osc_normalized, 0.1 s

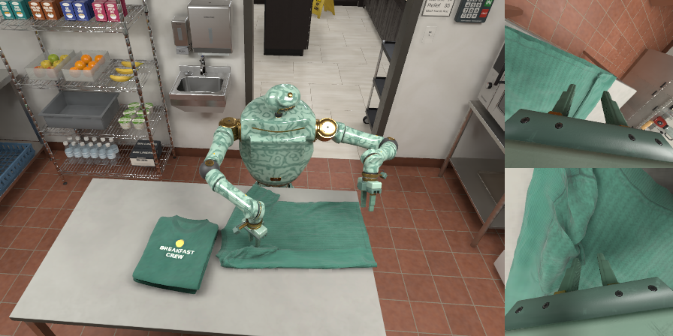R 619 -112 28, 0 1 -100, -72 -70 0, 31. L 513 380 143, 50 -2 -87, 83 29 47, 48. Base. Camera 1569 -104 1297, -75 -1 -66, -1 100 0

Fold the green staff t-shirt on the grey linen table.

[0.007, 0.004, -0.009, 0.000, 0.000, 0.000, 0.43, 0.000, 0.000, 0.000, 0.000, 0.000, 0.000, 0.12, 0.000, 0.000, 0.000]
